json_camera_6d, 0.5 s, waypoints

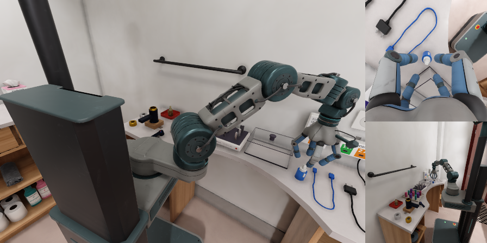R 509 145 671, -2 88 47, -84 -27 47, 60, tips 0 -40 157, 39 0 158, 0 39 158, -39 0 158. Base. Camera 1351, 1 -88 -47
{"arm": {"position": [0.509, 0.145, 0.671], "rotation": [-0.546, 0.390, -0.742, -0.838, -0.271, 0.475], "gripper": 0.060, "thumb": [0.000, -0.040, 0.157], "index": [0.039, 0.000, 0.158], "middle": [0.000, 0.039, 0.158], "ring": [-0.039, 0.000, 0.158]}, "base": [0.000, 0.000, 0.000]}

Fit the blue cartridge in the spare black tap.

{"arm": {"position": [0.507, 0.174, 0.688], "rotation": [-0.598, 0.372, -0.710, -0.801, -0.294, 0.521], "gripper": 0.053, "thumb": [0.000, -0.036, 0.157], "index": [0.032, 0.000, 0.156], "middle": [0.000, 0.032, 0.156], "ring": [-0.032, 0.000, 0.156]}, "base": [0.000, 0.000, 0.000]}
